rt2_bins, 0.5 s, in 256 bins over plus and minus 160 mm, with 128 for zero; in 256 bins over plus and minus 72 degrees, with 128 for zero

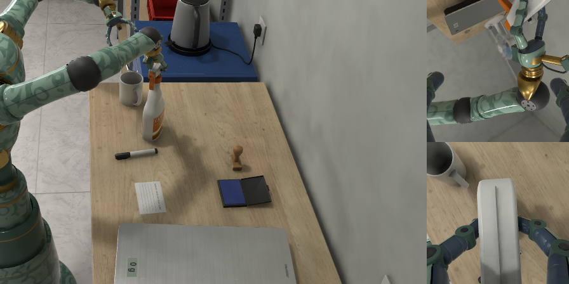R 491 64 253, 21 45 -87, 91 -41 0, 17, tips 0 -14 95, 0 14 96. L 393 143 311, 33 -89 -31, 84 13 53, 78, tips 0 44 96, 0 -44 97. Camera 283 -1509 1314, 20 74 -64, 98 -16 11

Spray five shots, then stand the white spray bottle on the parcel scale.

0 126 125 154 128 128 126 246 128 128 128 128 128 128 128 128 128 128 128 128 16 128 128 128 128 128 128
